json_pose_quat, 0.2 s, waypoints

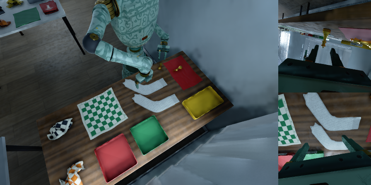R 458 -265 218, 0 0 -100, 0 100 0, 110. L 305 85 77, 64 -71 -30, 74 67 -1, 40. Base. Camera 785 -566 1005, -33 26 -91, 62 78 0
{"right": {"position": [0.458, -0.265, 0.218], "rotation": [0.000, 0.000, -1.000, 0.000], "gripper": 0.110}, "left": {"position": [0.305, 0.085, 0.077], "rotation": [0.541, 0.326, 0.736, -0.243], "gripper": 0.040}, "base": [0.000, 0.000, 0.000]}

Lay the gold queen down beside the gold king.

{"left": {"position": [0.320, 0.068, 0.066], "rotation": [0.551, 0.322, 0.729, -0.248]}}
